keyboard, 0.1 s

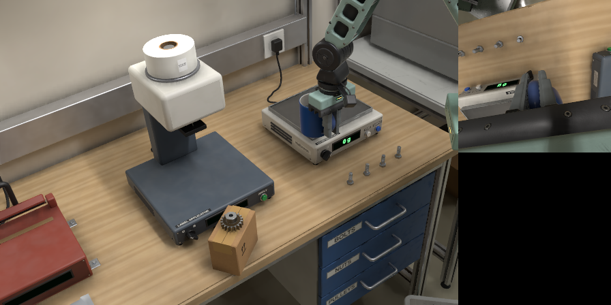R 185 786 1093, 0 100 -1, -84 0 -54, 14. Camera 950, -6 60 79, 100 10 0

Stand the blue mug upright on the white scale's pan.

> d4 r3 w20 x14
